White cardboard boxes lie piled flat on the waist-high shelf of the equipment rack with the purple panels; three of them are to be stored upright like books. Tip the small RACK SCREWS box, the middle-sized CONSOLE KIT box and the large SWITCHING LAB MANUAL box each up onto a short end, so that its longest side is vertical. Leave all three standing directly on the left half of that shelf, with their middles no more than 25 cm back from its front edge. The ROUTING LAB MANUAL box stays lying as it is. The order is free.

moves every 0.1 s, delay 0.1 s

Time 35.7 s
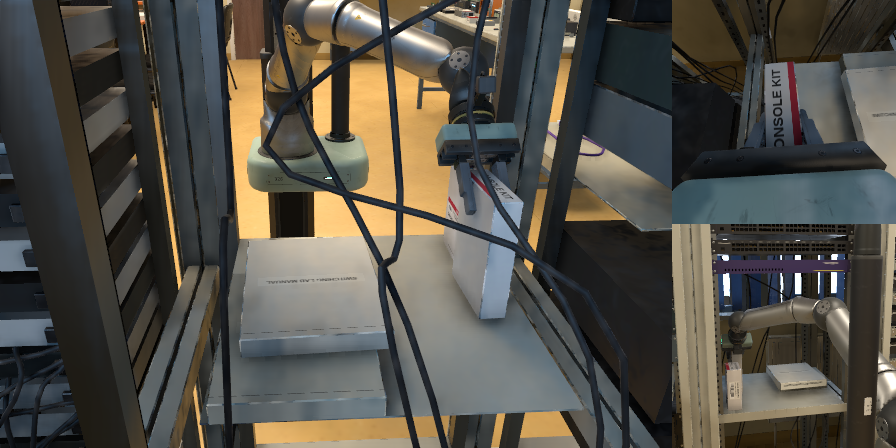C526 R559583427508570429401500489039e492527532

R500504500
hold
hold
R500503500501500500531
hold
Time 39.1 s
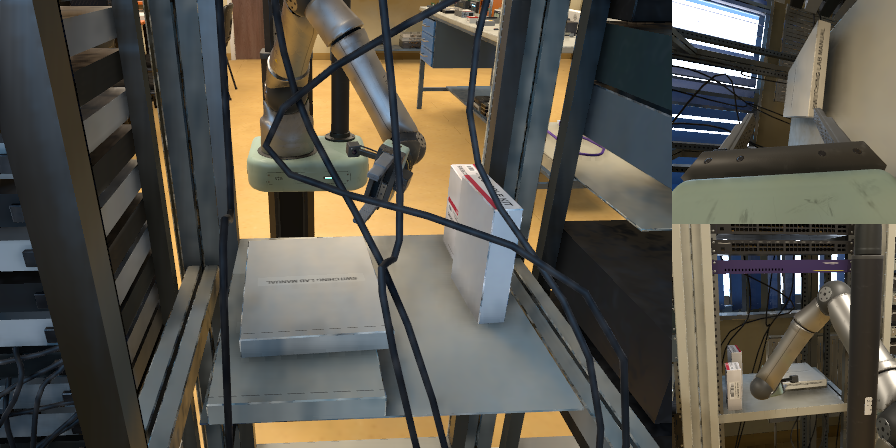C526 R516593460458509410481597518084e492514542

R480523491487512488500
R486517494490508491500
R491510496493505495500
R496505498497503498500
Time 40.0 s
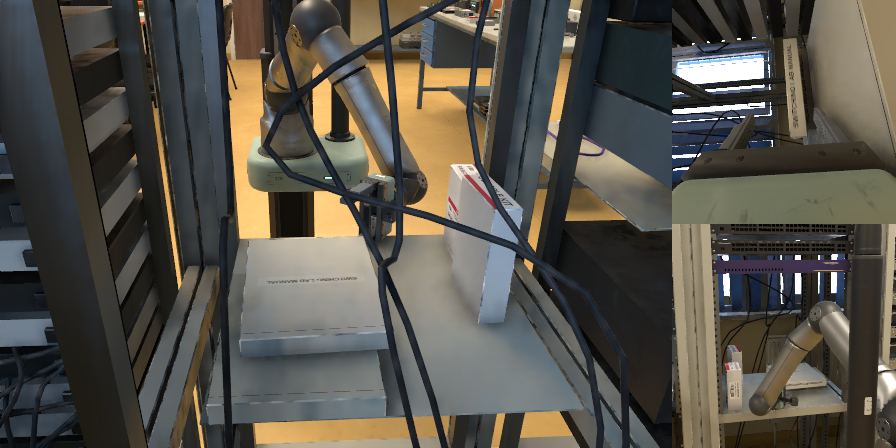C526 R509602456444500417500600500084e495529531

R494500482
R492500476
R491501472e492509493
R491500472e492509493
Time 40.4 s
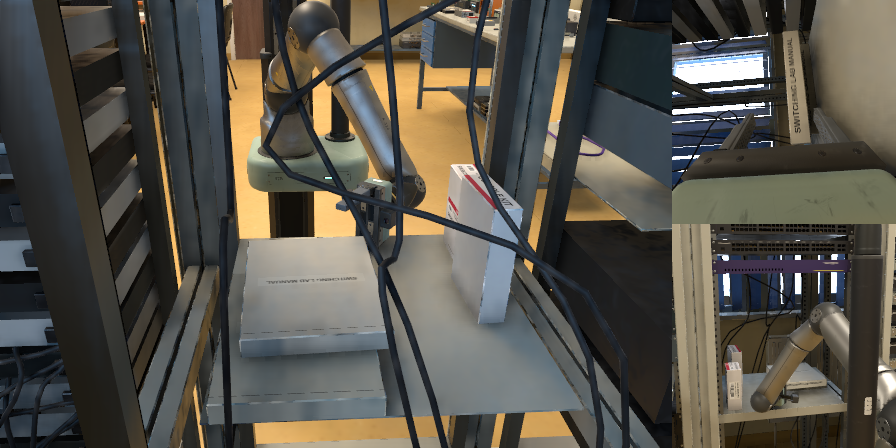C526 R506602449444500417500600500084e494531530

R493499478e495507495
R495500486
R498500493
hold
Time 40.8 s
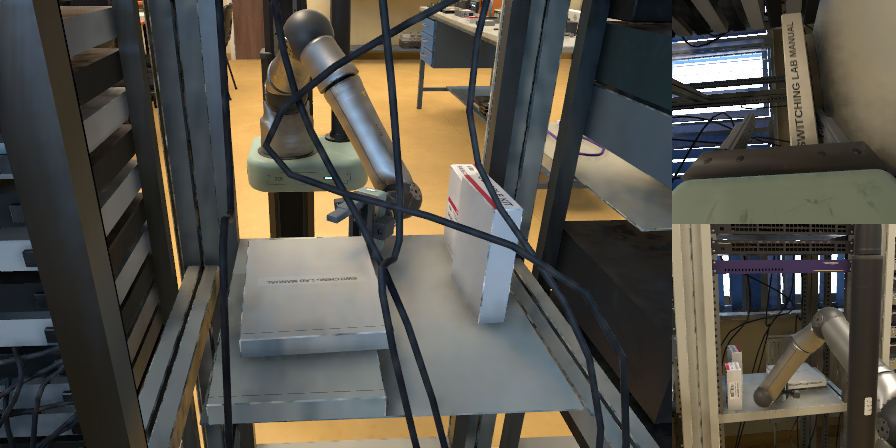C526 R503602439444500417499600500084e491535527

hold
R500500501500500499460
R500500500500500500460
R500500500500500500460
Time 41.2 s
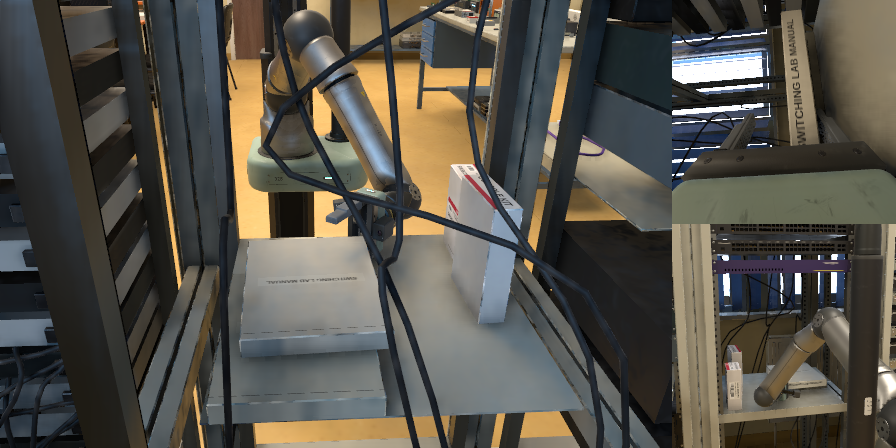C526 R503602439444500417500600500062e491535527

R500498500499500500460
R500498500499500500461
R500497500
hold
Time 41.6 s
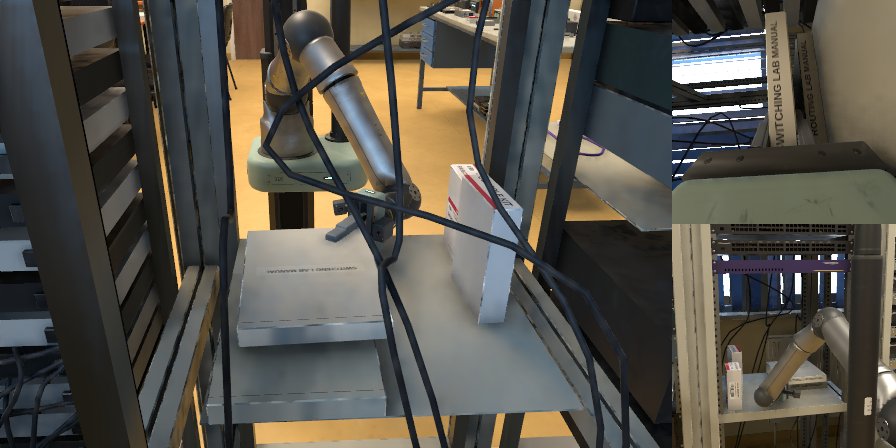C526 R503603438444501417500600501027e491534527

R500495501
R500492502
R500490502
R500492501
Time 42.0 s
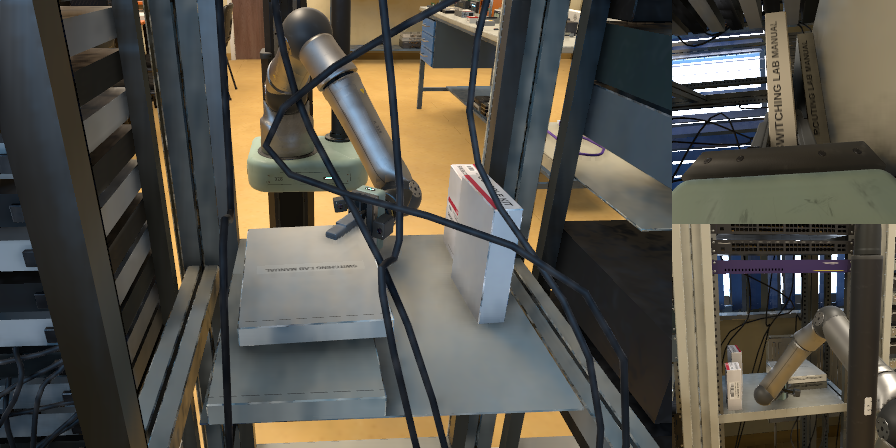C526 R503601439444502417501600502028e491532528

R500493501
R500496500497500501500
R500498500496500501500
hold
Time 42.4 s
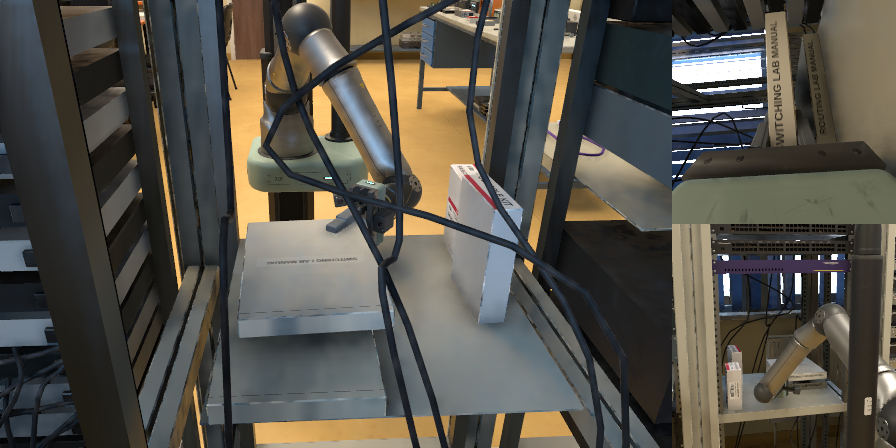C526 R503600439444501417501600501028e491532529

hold
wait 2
R499497500
R499497500497500502500
hold
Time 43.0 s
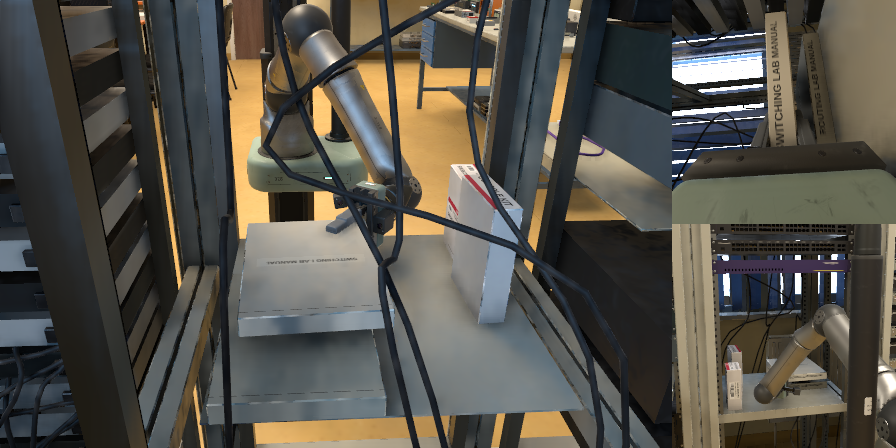C526 R503600439444501417501600501028e491532529

hold
hold
R502493502500499503500
R504487504504496506500
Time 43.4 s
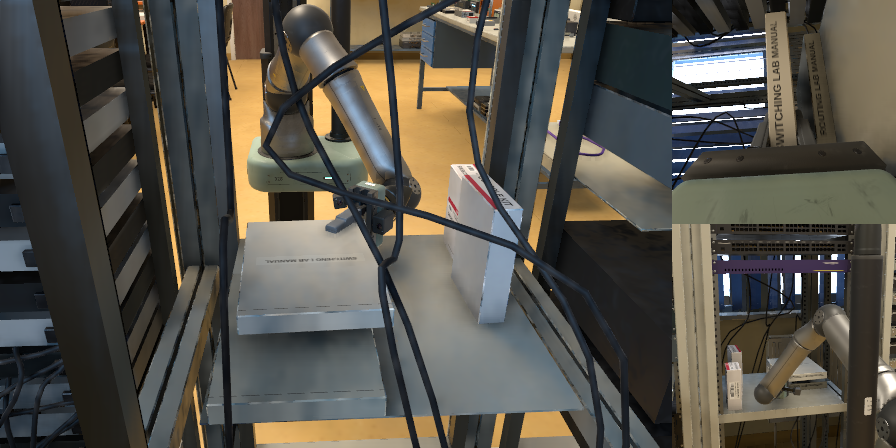C526 R503599439445500417499600501028e491531529

R507478507508493510500
R509472509511492513500
R511467511513491515500e491464526
R511466512513490516500e489464529
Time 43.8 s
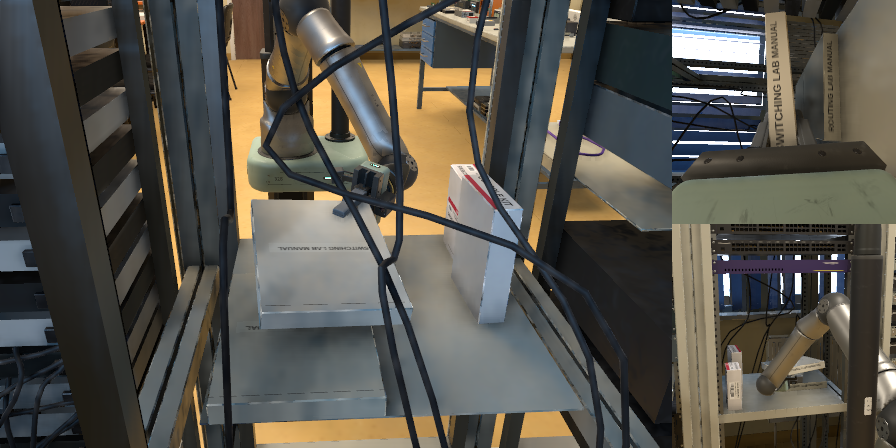C526 R507590443454508412483597518028e488517539

R511466512513490517500
R513469511513490517500
R513470511513490516500
R513470512514489516500
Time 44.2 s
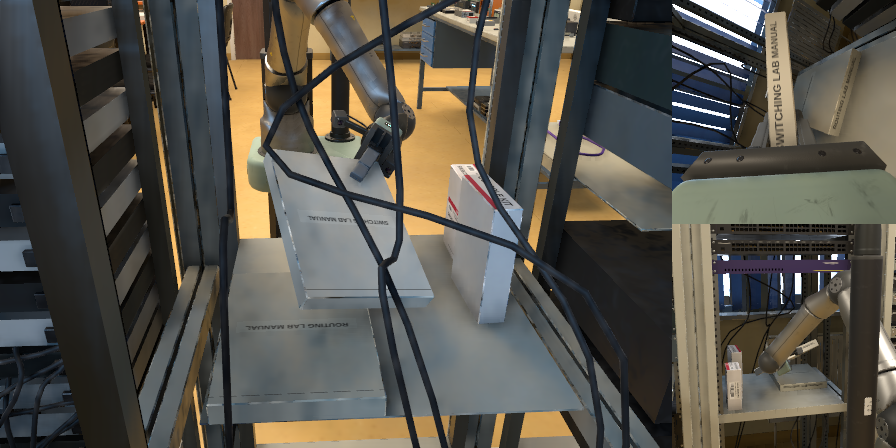C526 R512577448466522409456582537028e485503553

R514471512513488516500
R515474511512488515500
R516479510512486515500
R518481509511484514500
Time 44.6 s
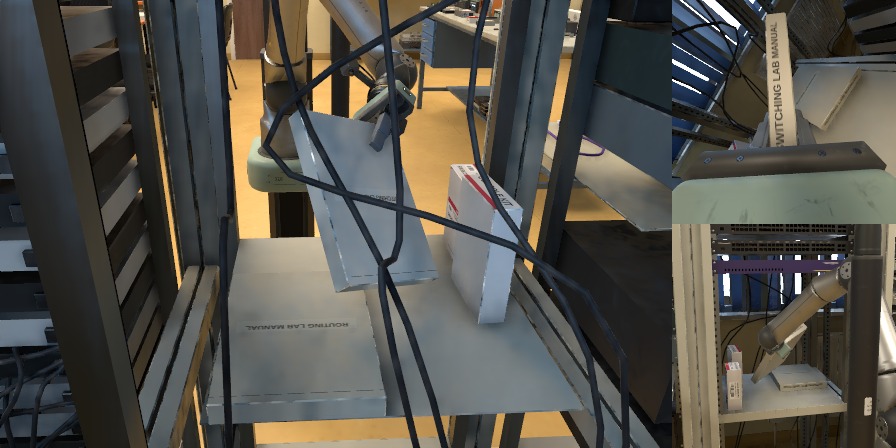C526 R518567453474537411435562544028e483496563

R518483509510483514500
R519484509510482514500
R519487509510482513500e492495507
R521490508510482513500e492498500
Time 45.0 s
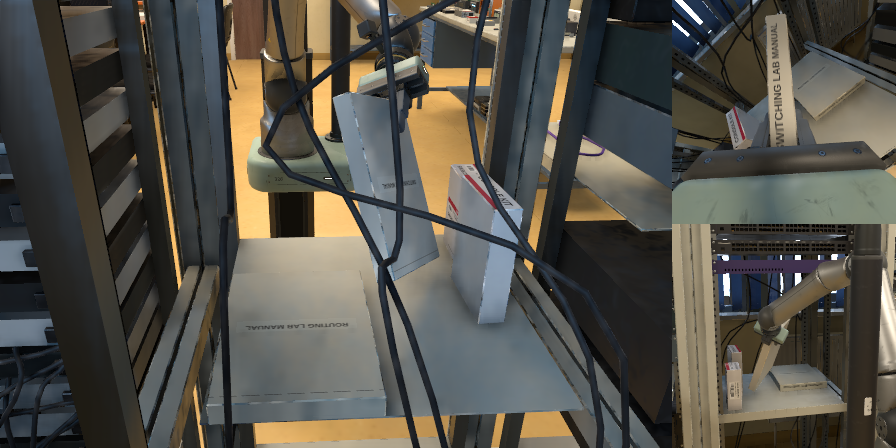C526 R527560457490553416412534532027e479492571

R521493506510482513500e494501496
R521495506510482513500e496504491
R519499505510483513500e497507487
R517501504509484511500e498508485
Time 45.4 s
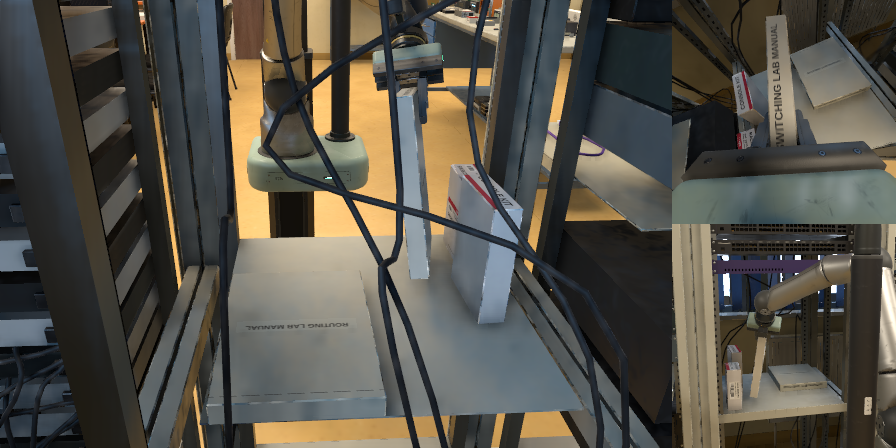C526 R536558461500568427401511510028e477493566

R513507503506488508500e500507486
R508511502503493505500e502506490
R504513501501496503500e502504494
R501511500e502502497
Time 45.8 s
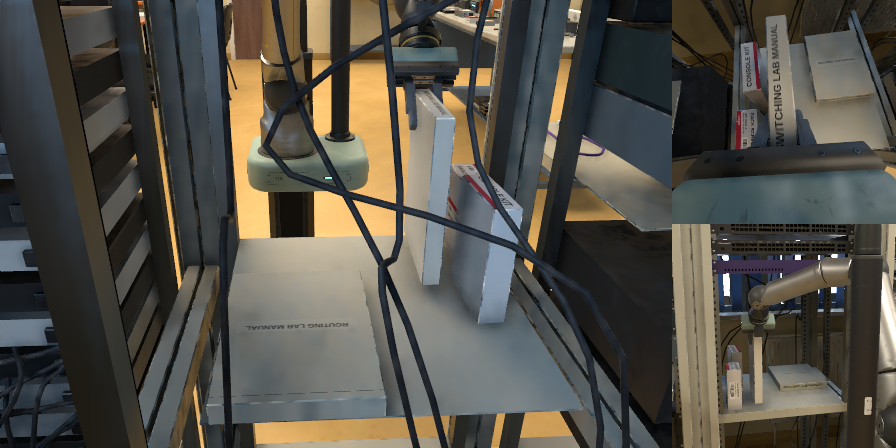C526 R541562462502576435400499495028e477497561

R499507500e502500499
R500504501e501500500
R500501501500500499500e501499500
Re501500500
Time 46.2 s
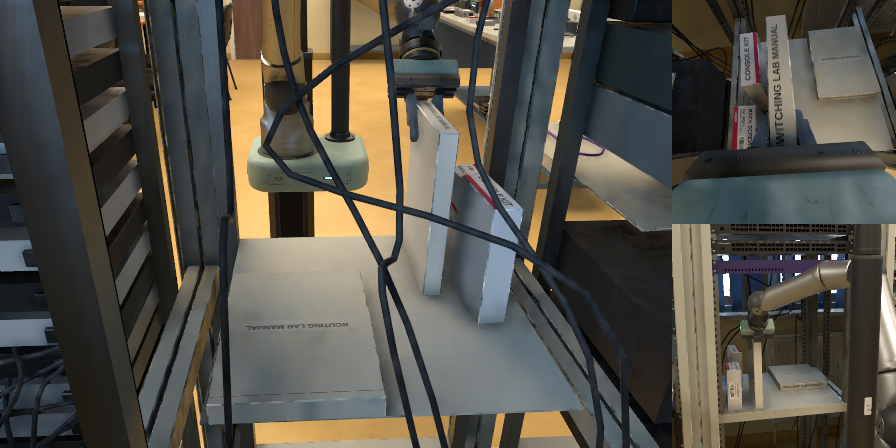C526 R541565462503576435400499495028e477497561

hold
hold
R500501500502500499540
R500501500502500499540
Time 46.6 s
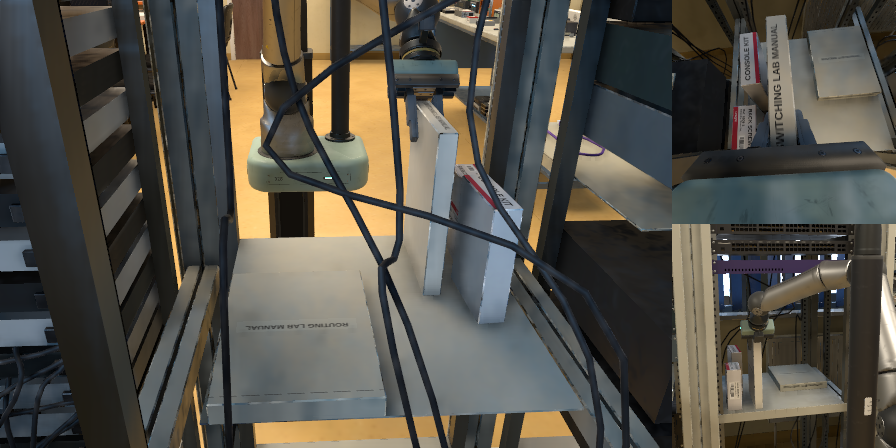C526 R541565462503576435400499495028e477497561

R500501500502499500540
R500501500501500500523
hold
hold
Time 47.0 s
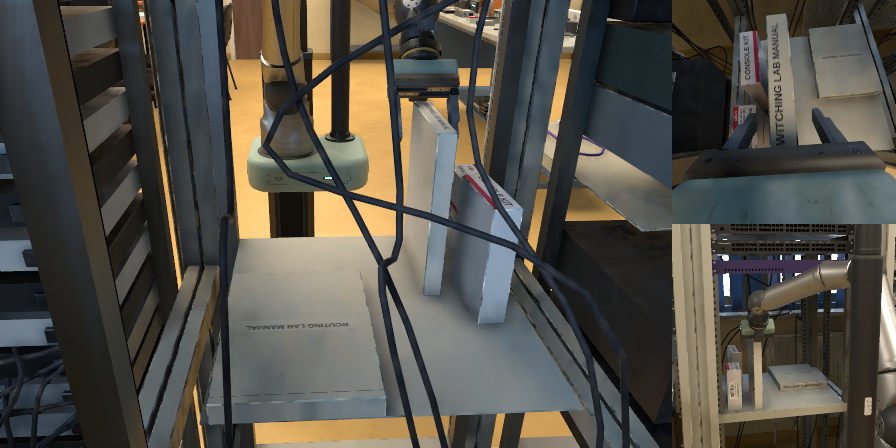C526 R541566462503577436400500495080e477497560

R499500501
R499499506
R499497514
R499494526
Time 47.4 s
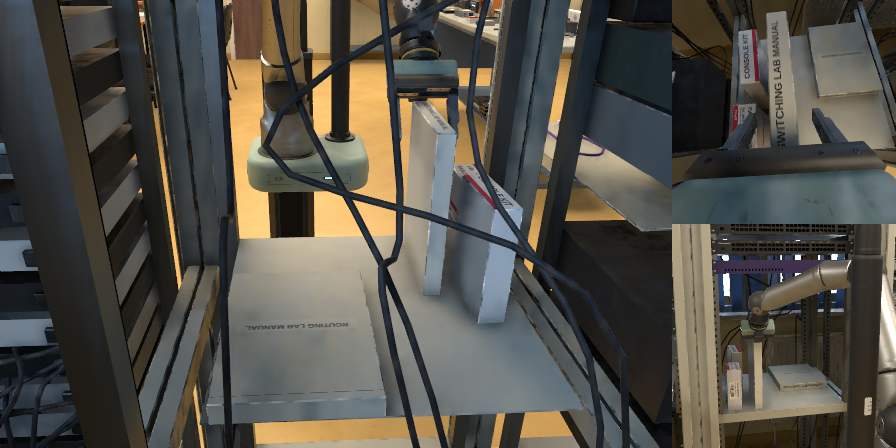C526 R541566464503577436400500495080e476495563

R498492536
R498491543
R497491545
R497491544
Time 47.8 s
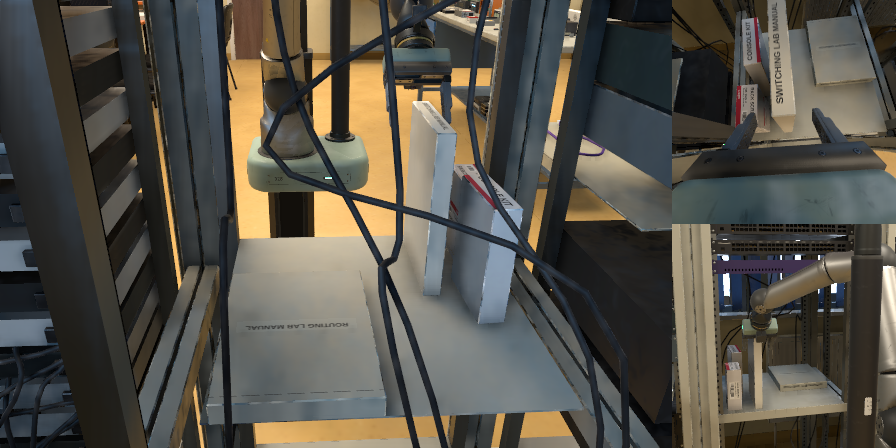C526 R540563477503576436400500495080e476490575

R498493540
R499495529
R499496518
R499498508
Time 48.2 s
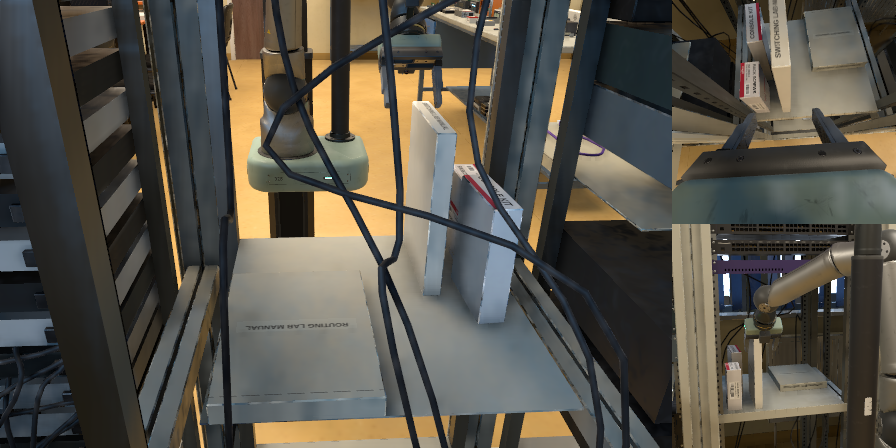C526 R540559494503576436400500495080e477484593

hold
hold
hold
hold
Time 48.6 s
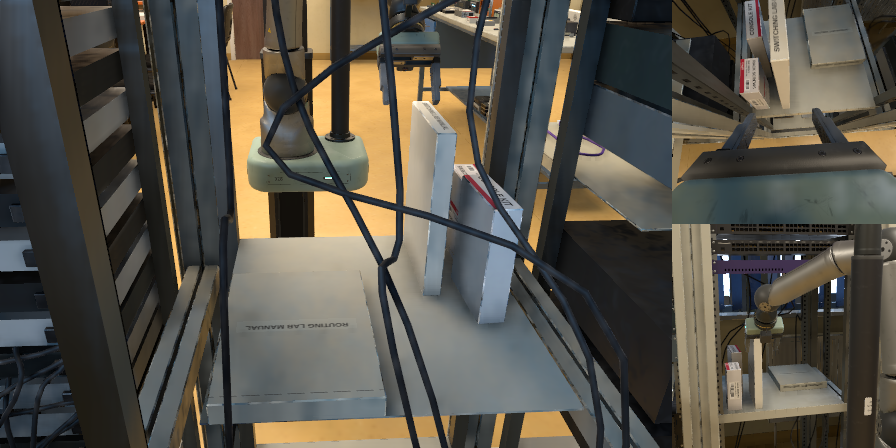C526 R539559496503577436400500495080e478484595

hold
R500501500
hold
hold
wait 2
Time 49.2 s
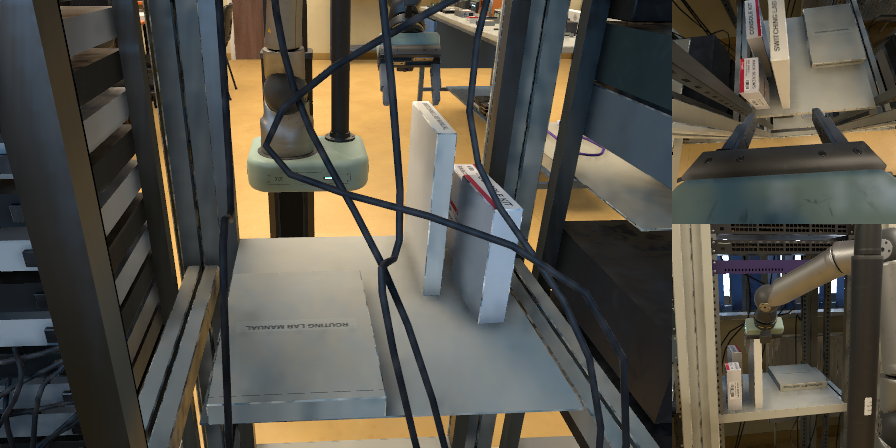C526 R539559496503577436400500495080e478484595

hold
hold
hold
hold
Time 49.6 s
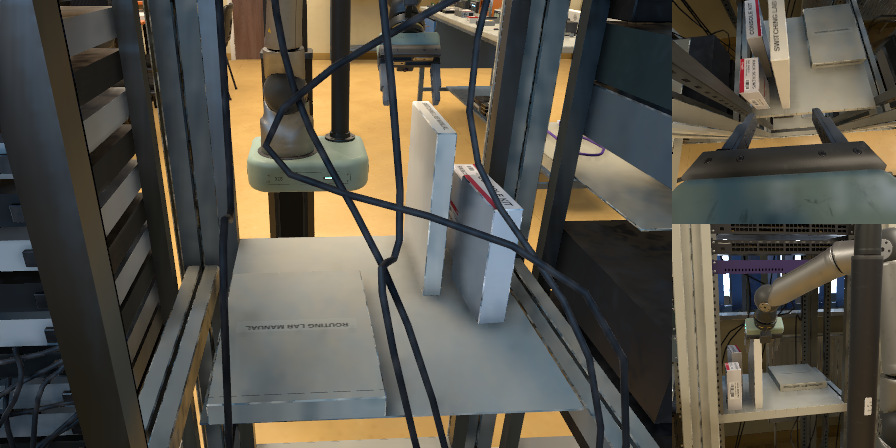C526 R539559496503577436400500495080e478484595

hold
hold
hold
hold
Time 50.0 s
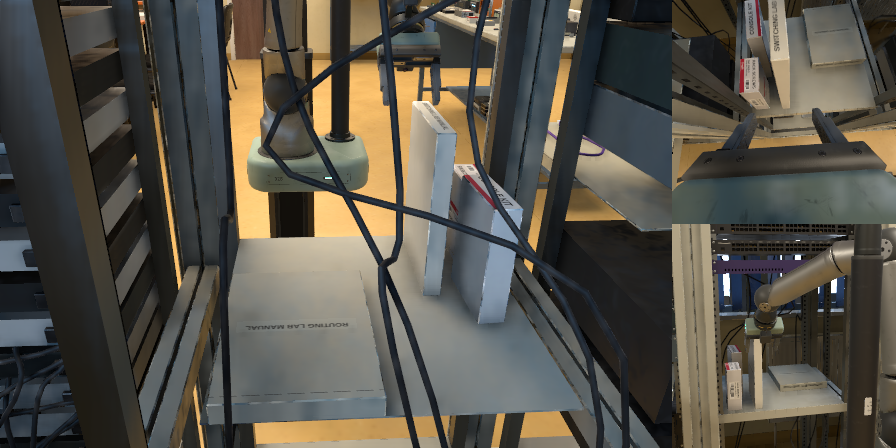C526 R539559496503577436400500495080e478484595

done
